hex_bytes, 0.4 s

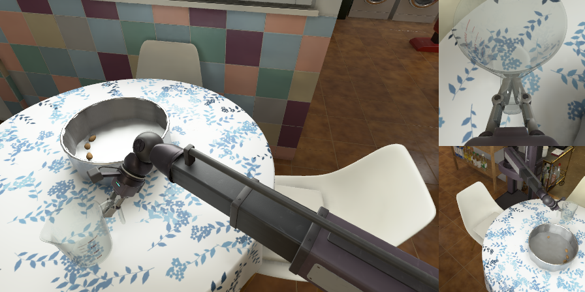R -265 579 359, -54 69 -48, -68 -3 73, 5. Camera 1435, 1 69 72, 100 -2 0

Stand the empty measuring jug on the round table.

7FC7FD7FF7F57FD7F85C0
